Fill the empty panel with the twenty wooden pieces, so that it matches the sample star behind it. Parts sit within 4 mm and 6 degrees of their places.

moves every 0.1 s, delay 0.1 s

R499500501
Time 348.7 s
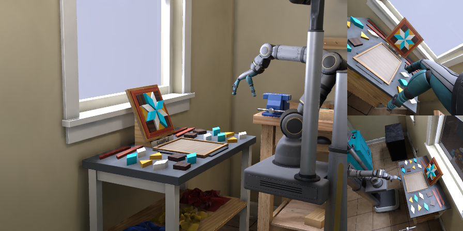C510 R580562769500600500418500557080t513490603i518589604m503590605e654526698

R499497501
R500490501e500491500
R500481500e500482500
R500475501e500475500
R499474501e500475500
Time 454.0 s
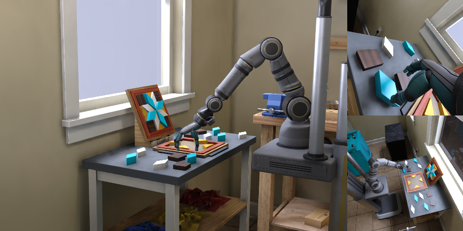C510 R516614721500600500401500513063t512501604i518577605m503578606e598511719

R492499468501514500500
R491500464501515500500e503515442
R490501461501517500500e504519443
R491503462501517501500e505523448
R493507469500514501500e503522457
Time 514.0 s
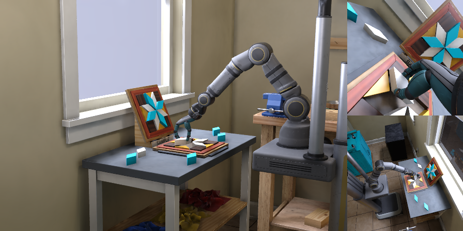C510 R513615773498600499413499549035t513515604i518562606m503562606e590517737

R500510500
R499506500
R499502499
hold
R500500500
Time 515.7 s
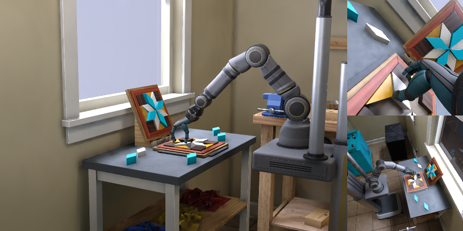C510 R505614768500600500413500550048t513509604i518570606m503571606e586519732

R448496474500502500500
R446498472500503500500m500499500
R446499472
R447500472501502501500
R451501475500502501500
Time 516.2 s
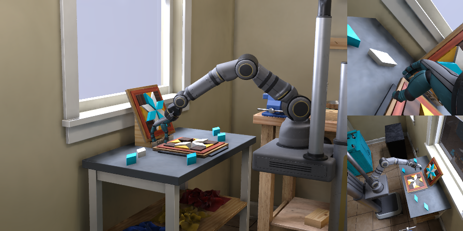C510 R483614757501600500415501553048t513509604i518570606m503570606e573533722

R456502478500502501500
R467504483
R477506488500501501500
R488505494
hold
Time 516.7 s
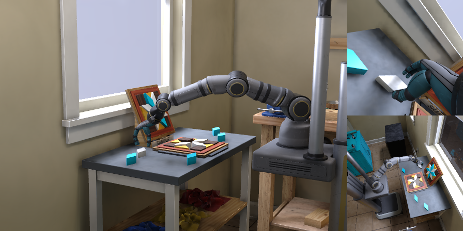C510 R468616749501600500417501555048t513509604i518570606m503570606e565548721

hold
hold
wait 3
R501505502
R501511502
R501515502
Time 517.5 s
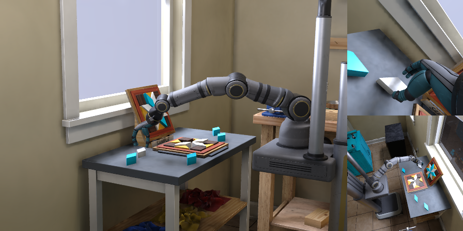C510 R468617749500600500417500555048t513509604i518570606m503570606e565549721

R501513501
hold
R501503501
hold
hold
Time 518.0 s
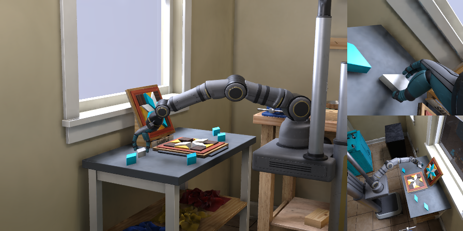C510 R468622749500600500417500555048t513509604i518570606m503570606e565551721

Rt500505500i500496500m500494500
hold
Rt500505500i500496500m500494500
Rt500504500i500494500m500494500
Rt500504500i500494500m500494500
Rt500499500i500493499m500499499
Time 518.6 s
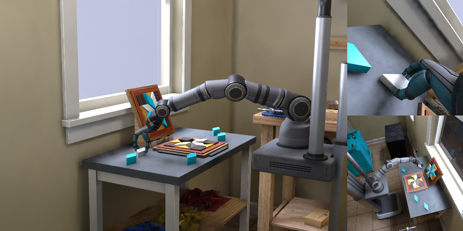C510 R468622749500600500417500555036t513514605i518563606m503562606e565550721

Rt499500500i500498499m500498499
Rt500505499i500497499m500497499
R501493502501499500500
R503481503
R512473511500494500500
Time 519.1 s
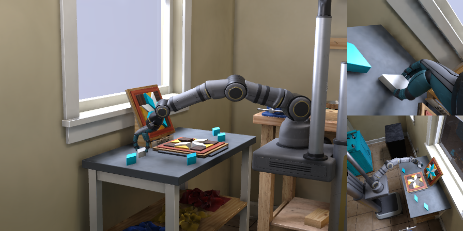C510 R468619750500600501416500555035t513513604i518561605m503561605e565549721

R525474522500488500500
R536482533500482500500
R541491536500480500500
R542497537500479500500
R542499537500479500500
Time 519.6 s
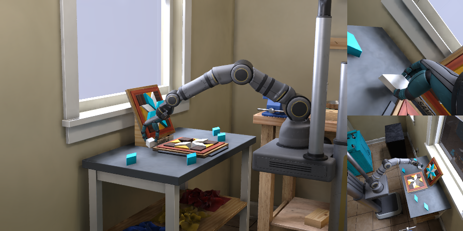C510 R481612761499600501406499535035t513513604i518561605m503561605e576531735

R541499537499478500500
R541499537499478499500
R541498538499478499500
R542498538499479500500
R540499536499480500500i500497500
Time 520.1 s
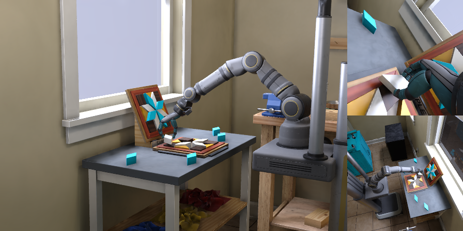C510 R500612778500600501400500501031t513516604i518560605m503559605e593527759

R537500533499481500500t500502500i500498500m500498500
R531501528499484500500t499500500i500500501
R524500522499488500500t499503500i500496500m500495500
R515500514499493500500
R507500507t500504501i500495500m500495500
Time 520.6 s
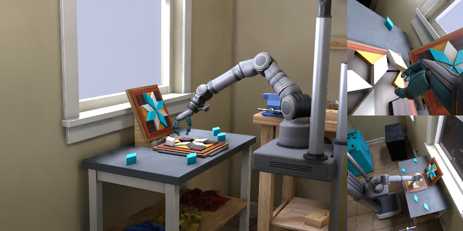C510 R515612791499600500403499475022t512519604i518555605m503554605e603531770

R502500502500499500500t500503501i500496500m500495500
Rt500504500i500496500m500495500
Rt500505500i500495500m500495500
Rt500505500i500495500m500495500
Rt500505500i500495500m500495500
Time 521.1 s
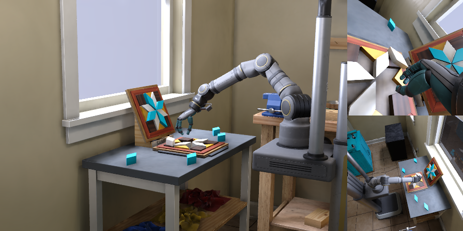C510 R515612792499600500403499474009t513525605i518549605m503547605e604531770

Rt500505500i500495500m500495500
Rt500505500i500495500m500496500
R498498498500501500500t500497500i500508500m500510500
R494493495500505499500t500490500i500515500m500513500
R488491489500509499500t500484500i500518500m500517500
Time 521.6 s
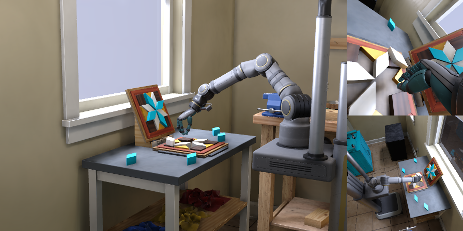C510 R515611791499600500403499476012t513526605i518551606m503551605e603530769

R482492483500514499500t500483500i500519500m500516500
R478496479500517500500m500514500
R475498477500519500500
R476500478500518500500
R478501480500516500500
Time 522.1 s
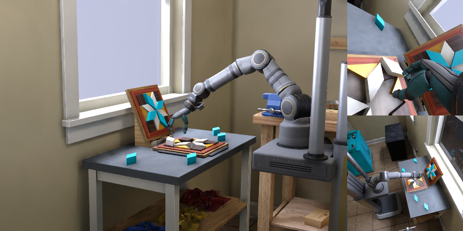C510 R505609782500600500400500502047t513510605i518570606m503569605e595525759

R483501483500514501500
R487500487500511501500
R491499492501507500500
hold
R499500499500501500500
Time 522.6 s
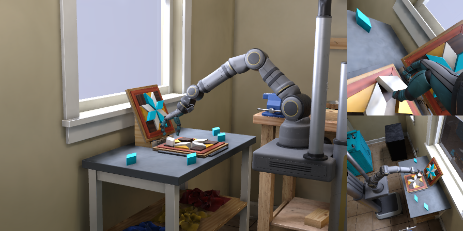C510 R499609776500600500401500517047t513509605i518570606m503569605e589524750

hold
hold
hold
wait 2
R500506501
R500511501501499500500
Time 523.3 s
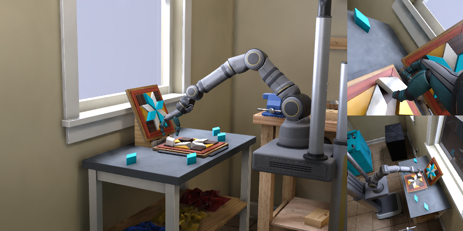C510 R499611776500600500401500517047t513509605i518570606m503569605e589524751

R501515501
R501513500
R501509500
hold
R500500501
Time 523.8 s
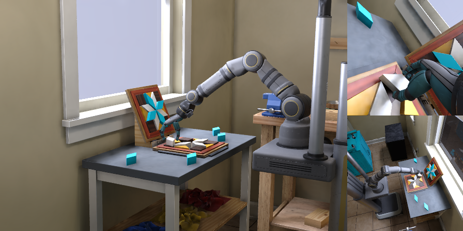C510 R499615776500600501401500516047t513509605i518570606m503569605e588526752

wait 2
Rt500506500i500496500m500495500
hold
Ri500496500m500495500
Rt500504500i500494500m500495500
Rt500504500i500494500m500495500
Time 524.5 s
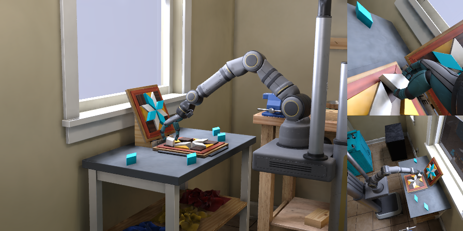C510 R499615776500600501401500516037t513515605i518565606m503564606e588526752

Rt500499500i500493500m500499500
Rt500503499i500498499m500499499
Rt500506499i500498499
R502494502500499500500i500498499m500498499
R504485504499497500500
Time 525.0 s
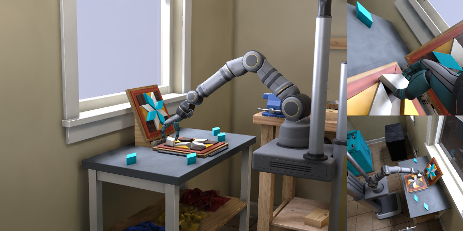C510 R499615776500600501401500516035t513515604i518562605m503563605e588526752

R510482509499493500500
R517488516499487500500
R524495522500482500500
R526498526500480500500
R526499525499480500500
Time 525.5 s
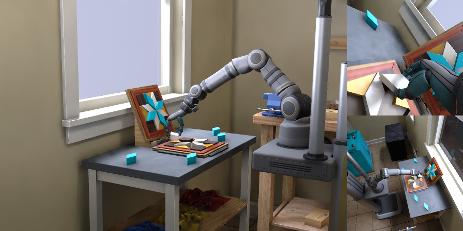C510 R507610784500600501400500495035t513515604i518562605m503563605e597526762

R523500522499482500500
R519502518499486500500
R514505513500490500500
R509507508500494500500
hold
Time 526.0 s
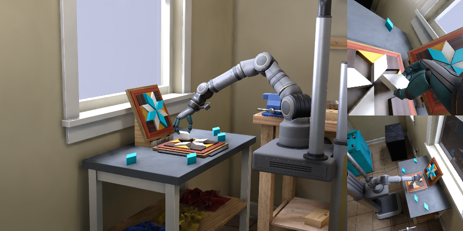C510 R515611791500600500403500475035t512515604i518562605m503563605e604531770

hold
hold
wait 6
R500501501501500499500
R500503501501500498500
R499506500
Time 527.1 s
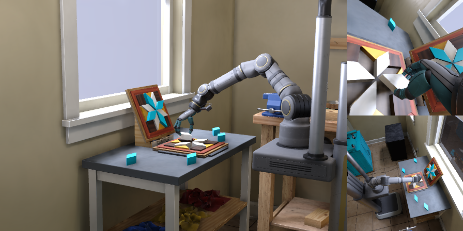C510 R515613792501600501403501474035t512515604i518562605m503563605e603531770

R499508500
R500510500
R501510500
R501510500t501505500
R500509501
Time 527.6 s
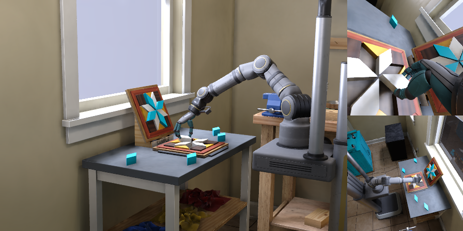C510 R515617792502600501403502474035t513515605i518562605m503563605e602533771

R499506502
R498503502500499500500
hold
R499500501
hold
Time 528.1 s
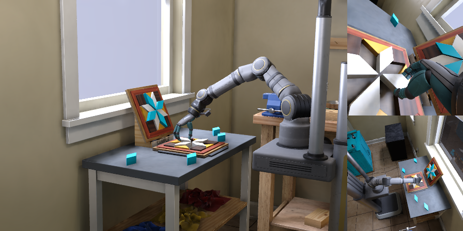C510 R515619792502600501404502473035t513515605i518562605m503562605e601535772

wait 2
Rt500503500i500498500m500499500
R500500500t500500499i500499500m500499500
Rt500499500i500501500m500501500
Rt500498500i500502500m500502500
R500500500t500498500i500503500m500503500
R500499499t500497500i500504500m500504500
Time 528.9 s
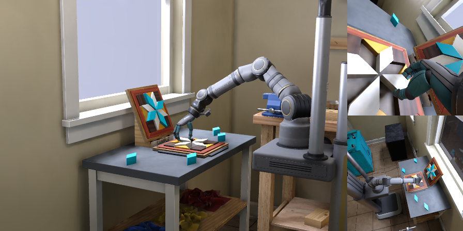C510 R515619792502600501404502473038t513513605i518564605m503564605e601535772

R501492491500501501500t500496500i500505500m500505500
R502485480500502502500
R504485464500504502500
R505490451500505501500
R505495443500506500500
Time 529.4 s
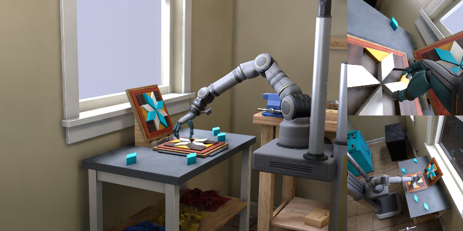C510 R516615784499600501403500476047t513509605i518569605m503569605e604527767

R505498440499506499500
R505499440499506499500
R506500440499506500500
R506499440500506500500
R506500440500506500500
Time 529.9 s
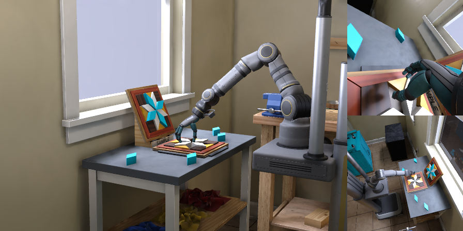C510 R518614756500600501401500486047t513509605i518569605m503569605e604516753

R505499440500505500500
R505500441500505500500
R504500446500505500500
R504500452500505500500
R503499462499504500500
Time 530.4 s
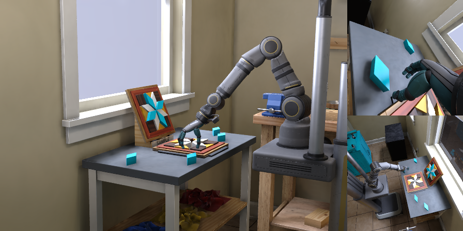C510 R521614729500600501400500495047t513509605i518569605m503569605e601510732

R503500472
R501500484500501500500
hold
hold
hold
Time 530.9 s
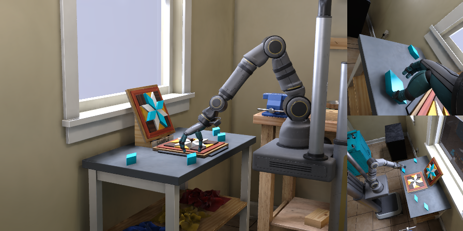C510 R522614720500600501400500498047t513509605i518569605m503569605e601509724

hold
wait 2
R500506501
R500512502499500500500
R500516502
R500514501
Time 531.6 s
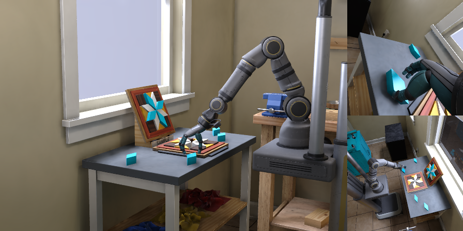C510 R522618720500600500400500498047t513509605i518569605m503569605e598511726

R500509500
hold
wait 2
Rt500504500i500497500m500497500
Rt500506500i500495500m500495500
hold
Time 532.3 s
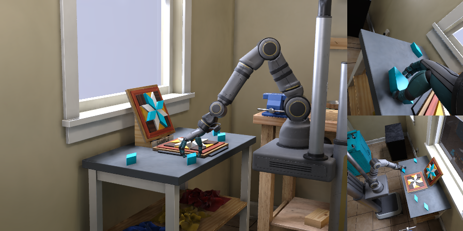C510 R522620720500600500400500498042t513511605i518567606m503567605e597512727

Rt500505500i500495500m500495500
Rt500504500i500495500m500495500
Rt500501500i500494500m500495500
Rt500503500i500498500m501500500
Rt500505499
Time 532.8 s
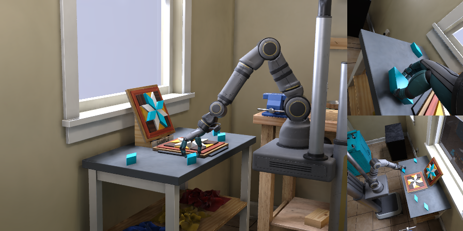C510 R521620720500600500400500498035t513513605i518561606m503562605e597512727

R501498502
R501488504t500507499i499496499m500497499
R500478508500499499500
R500478520500497499500
R500484534500495500500
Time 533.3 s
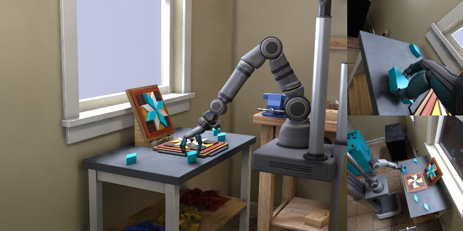C510 R522614722501600500400501497034t513515605i517562605m504562605e601510728

R501490547500494500500
R501493554500492500500
R501495558500491500500
R501496562500491500500e512513545
R501497560500492500500e511514538
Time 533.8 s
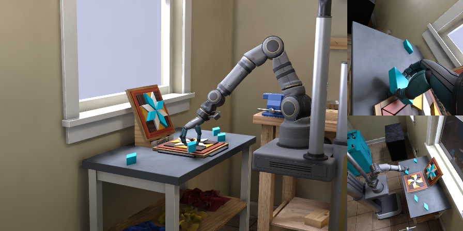C510 R522611743501600500401501485034t513515605i517562605m504562605e606513749

R501498554499492500500e508514532
R501498546499494500500
R501498535500495500500
R501499523
hold
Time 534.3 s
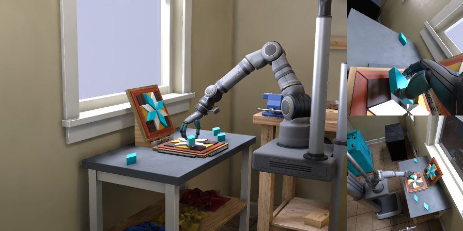C510 R522610765501600500403501475034t513515605i517562605m504562605e609518759

R500500504500499500500
hold
hold
hold
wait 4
Rt501506500i501496500
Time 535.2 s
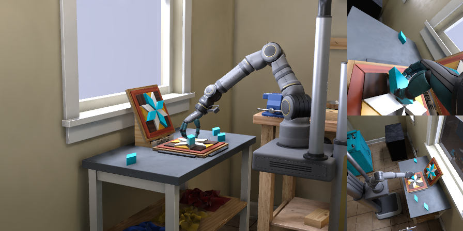C510 R522610766501600500404501474034t513515605i517562605m504562605e609519760

hold
R501501500501501501500
R501502500501501502500
R501504500
R500505500
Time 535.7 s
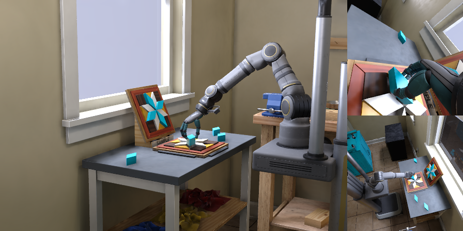C510 R522611767499600501403499475034t513515605i519562606m504562605e609519761

R500504503
R500503506
R501504506
R501505503
R500506501
